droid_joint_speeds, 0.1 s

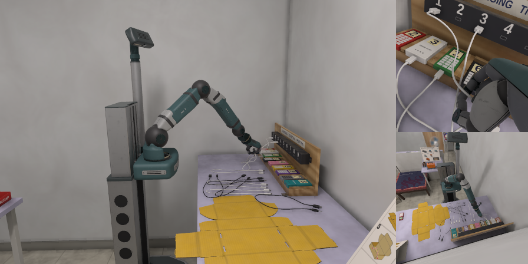R joints -31 44 97 -4 37, 608 373 80, -2 41 -91, 100 5 0, 0, tips 16 41 107, 19 51 108, 6 44 66. Torso joints 590. Base. Camera 285 -1303 580, -2 98 -20, 100 1 -3

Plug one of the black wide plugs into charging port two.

[-0.25, 0.17, -0.04, -0.21, 0.19, 1.00, 0.000, 0.000, 0.000, 0.000, 0.000, 0.000, 0.000, 0.000, -0.010, 0.000, 0.000, 0.000, 0.00]
